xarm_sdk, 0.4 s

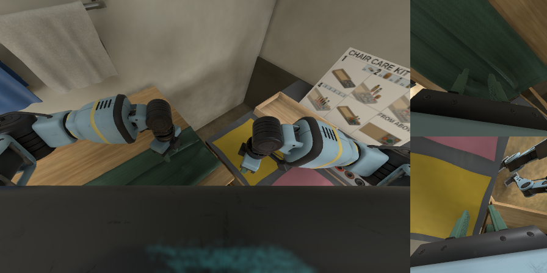R 348 -155 853, 0 0 -100, -89 45 1, 44. L 395 136 851, -10 3 -99, 89 -45 -10, 44. Base. Head 0 57. Camera 157 0 1351, 54 0 -84, 0 -100 0
right.set_servo_cartesian([348.5, -155.4, 852.9, 179.7, 0.1, -116.7])
right.set_gripper_position(339)
left.set_servo_cartesian([394.8, 135.8, 850.6, -174.1, 1.1, 63.0])
left.set_gripper_position(338)
base.move(0.0, 0.0, 0.0)
head.move(0.0, 57.4)

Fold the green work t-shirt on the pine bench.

right.set_servo_cartesian([361.0, -92.8, 853.3, 180.0, 0.1, -130.1])
left.set_servo_cartesian([461.9, 115.0, 851.1, -178.3, 0.4, 49.6])
base.move(0.1, 0.2, 0.0)
